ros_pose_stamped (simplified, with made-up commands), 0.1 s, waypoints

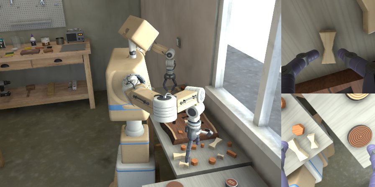R 301 -400 168, 0 0 -100, -50 -87 0, 126, tips 0 -74 146, 0 74 147. L 282 542 50, 0 0 -100, 99 -12 0, 29, tips 0 23 146, 0 -23 147. Base. Camera 81 -1409 996, -2 89 -45, 100 0 -4
right_pose: {position: {x: 0.3009, y: -0.4001, z: 0.1682}, orientation: {x: 0.966, y: -0.259, z: 0.001, w: 0.000}}
right_gripper: {position: 0.1261}
right_thumb: {thumb_x: 0.0000, thumb_y: -0.0745, thumb_z: 0.1461}
right_index: {index_x: 0.0000, index_y: 0.0738, index_z: 0.1467}
left_pose: {position: {x: 0.2821, y: 0.5418, z: 0.0497}, orientation: {x: 0.747, y: 0.665, z: 0.000, w: 0.000}}
left_gripper: {position: 0.0293}
left_thumb: {thumb_x: 0.0000, thumb_y: 0.0233, thumb_z: 0.1462}
left_index: {index_x: 0.0000, index_y: -0.0226, index_z: 0.1466}
base: {forward: 0.0000, left: 0.0000, turn_left: 0.000}

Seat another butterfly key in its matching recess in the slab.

right_pose: {position: {x: 0.3008, y: -0.4001, z: 0.1682}, orientation: {x: 0.966, y: -0.259, z: 0.001, w: 0.000}}
right_thumb: {thumb_x: 0.0000, thumb_y: -0.0744, thumb_z: 0.1461}
right_index: {index_x: 0.0000, index_y: 0.0736, index_z: 0.1468}
left_pose: {position: {x: 0.2824, y: 0.5403, z: 0.0491}, orientation: {x: 0.747, y: 0.665, z: 0.000, w: 0.000}}
left_gripper: {position: 0.0282}
left_thumb: {thumb_x: 0.0000, thumb_y: 0.0234, thumb_z: 0.1462}
left_index: {index_x: 0.0000, index_y: -0.0220, index_z: 0.1464}
